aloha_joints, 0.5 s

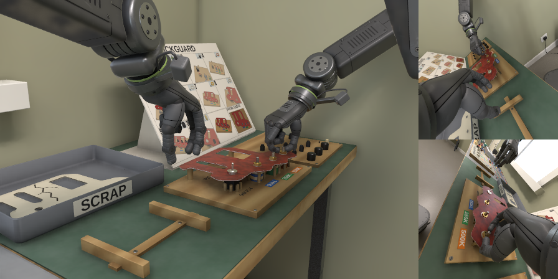R joints 87 46 -123 97 129 -25 -66, 466 -125 29, 1 7 -100, 12 99 7, 6, tips 14 26 90, 15 53 90, 5 36 58, -8 34 52, -18 33 47. L joints 82 73 -104 129 83 -38 -14, 384 178 108, 0 0 -100, -38 92 0, 40, tips 13 -13 104, 20 -66 105, 6 -65 105, -8 -34 56, -18 -33 50. Torso joints 797. Base. Camera -68 461 273, 78 -57 -26, -59 -81 1
[1.427, 1.267, -1.817, 2.244, 1.446, -0.669, -0.249, 0.49, 0.013, -0.013, 0.104, 0.020, -0.066, 0.105, 0.006, -0.065, 0.105, -0.008, -0.034, 0.056, -0.018, -0.033, 0.050, 1.517, 0.798, -2.142, 1.699, 2.243, -0.442, -1.145, 0.07, 0.014, 0.026, 0.090, 0.015, 0.053, 0.090, 0.005, 0.036, 0.058, -0.008, 0.034, 0.052, -0.018, 0.033, 0.047, 0.797, 0.000, 0.000, 0.000]

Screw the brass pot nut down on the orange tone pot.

[1.427, 1.267, -1.817, 2.244, 1.447, -0.669, -0.250, 0.49, 0.013, -0.013, 0.104, 0.020, -0.065, 0.105, 0.005, -0.066, 0.105, -0.009, -0.034, 0.056, -0.017, -0.033, 0.050, 1.436, 0.760, -2.007, 1.580, 2.304, -0.717, -1.425, 0.08, 0.015, 0.025, 0.090, 0.015, 0.054, 0.091, 0.005, 0.036, 0.062, -0.008, 0.034, 0.055, -0.018, 0.033, 0.050, 0.797, 0.000, 0.000, 0.000]
